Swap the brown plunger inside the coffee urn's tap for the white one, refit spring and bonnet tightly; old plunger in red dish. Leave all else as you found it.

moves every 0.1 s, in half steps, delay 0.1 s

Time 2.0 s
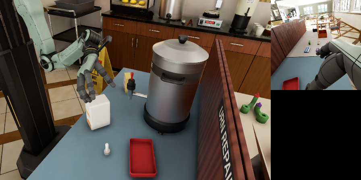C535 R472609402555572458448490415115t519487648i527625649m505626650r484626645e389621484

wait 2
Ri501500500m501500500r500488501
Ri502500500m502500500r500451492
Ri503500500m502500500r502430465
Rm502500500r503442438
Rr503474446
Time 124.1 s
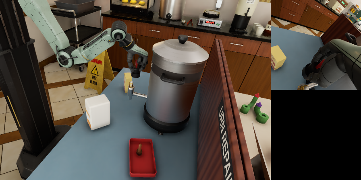C535 R509620475501600500586499551028t520532648i531580650m507579650r486552568e416610478

R480510465
R485512474
R493508486
R498502496
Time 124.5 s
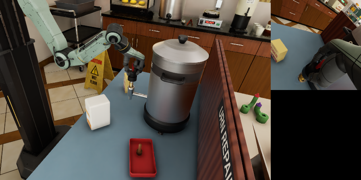C535 R504622467500600500586500551028t520532648i531580650m507579650r486552568e414611475

hold
hold
R500510500502498499500
R499522498502492499500
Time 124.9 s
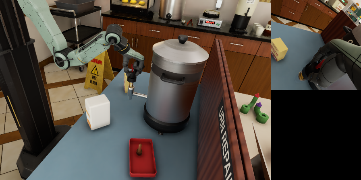C535 R504622467500600500586500551028t520532648i531580650m507579650r486552568e414611475

R499522498502482499500
R500516500502472499500
R500516500500468500500
R500516500500468500500t501532489
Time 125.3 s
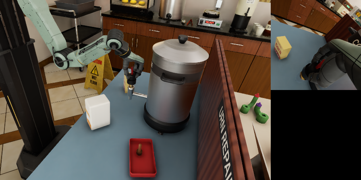C535 R504627467500600501578499562028t520532648i531580650m507579650r486552568e414610474

R500516500501468502500
R502514499500466500500
R500514500500466500500
R500514500500470500500
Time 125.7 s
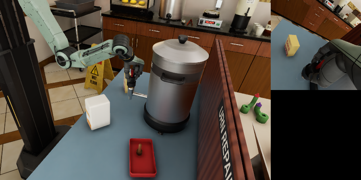C535 R504631467500600501560499580028t519532648i531579650m507579650r486552568e418608471

R500516500500482500500
R500514500
hold
R500504500t502534488m500484494
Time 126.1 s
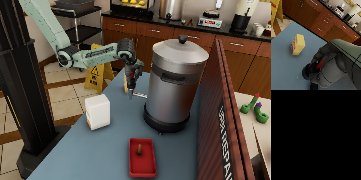C535 R504634467500600501548499588028t519532648i531579650m507579649r486552568e421606470

hold
hold
R500500500
hold
hold
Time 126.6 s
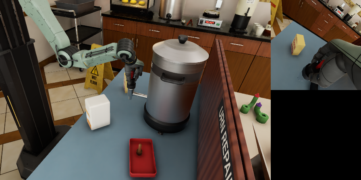C535 R504634467500600501548499588028t519532648i531580650m507579650r486552568e421606470

hold
R500500500
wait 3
R500504500500540500500t502525492i498486496m500488495
R500506500500580500500t500507498i499496499m500496499
R500506500500590500500t500499500i500501500m500501500
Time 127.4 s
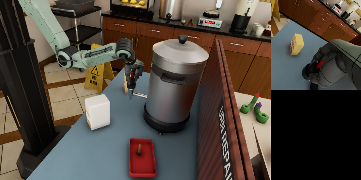C535 R504634467500600501558499581028t519532648i531579650m508579650r486552568e418608471

R500506500500586500500
R500506500500584500500
R500504500500582500500r500498506
R500502500500578500500t501508499i499496499m500497499r500497511
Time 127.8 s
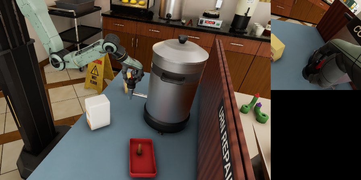C535 R504634467500600501596500528033t519529648i531581650m508581650r486552568e405616480

R500502500497576499500t502516497i499492498m500493498r500498506
R500502500497576499500t503522494i499489497m500490496r500500499
R500502500500576500500t502520495m500491497
R502502499500576500500t502518496i498491498r500500497
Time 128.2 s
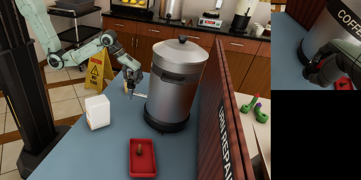C535 R504634467501600501595500470030t519531648i531580650m508580649r487549575e399618487

R502500499498576501500t502517496i498491498m500492498r500501497
R502500499498576501500t502516496i498492498m500494498r500501497
R502502499498572501500t501511498i499494499m500496499r500500498
R500502500498546501500t500504499i500498499m500499499r500499501
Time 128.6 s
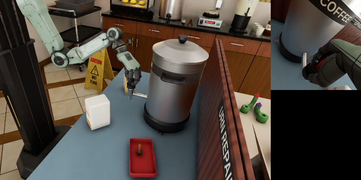C535 R504634467501600501564500423030t519531648i531580650m508579650r487550571e404617492

R502500499498518501500t499500500i500501500m500501500r500499502
R502498499t500499500
R500496500501494502500i500501500m500501500
R500496500501464502500t501500500i500501500m500501500
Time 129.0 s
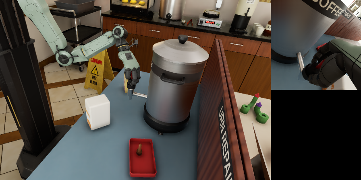C535 R504634466501600500546499411033t518529649i531581650m508580650r487549572e408615493

R500498500501434502500t501498500i500503500m500503500
R499500498500424500500t501495500i500505500m500507500r500500503
R499500498500424500500i500505500r500499505
R499500498500424500500t500498500r500499506
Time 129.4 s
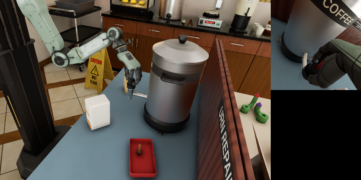C535 R504634467499600500577500437039t519526649i531584650m508584650r487549573e403617490

R500500500501424497500m500501500
R500500500502426499500r500500503
R500500500502426499500
R500498500502424499500
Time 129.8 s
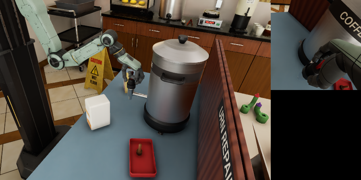C535 R504634467499600499599501489044t519524649i531587650m508588650r487548579e401618485

R499500498500422500500t500501500i500499500
R499500498500418500500t500505500i500496500m500496500
R500500500503416501500t500505500i500495500m500495500
R502498499503430501500t500505500i500495500m500495500
